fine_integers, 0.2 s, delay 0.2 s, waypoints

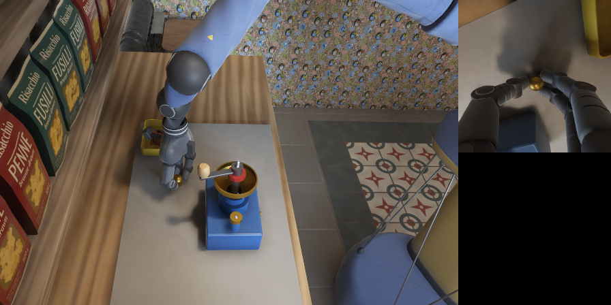R 891 -310 37, 0 0 -100, -66 -75 -1, 17, tips 0 -20 176, 15 19 178, -15 19 178. Camera 1049 344 843, -29 -63 -72, -93 36 7
89106,-31041,3676,-29360,11030,-38,1654,0,-2010,17578,1517,1889,17770,-1517,1898,17768

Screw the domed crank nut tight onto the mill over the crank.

88530,-29748,11676,-30668,6806,-33,165,0,-912,17229,1517,1187,17535,-1517,946,17468
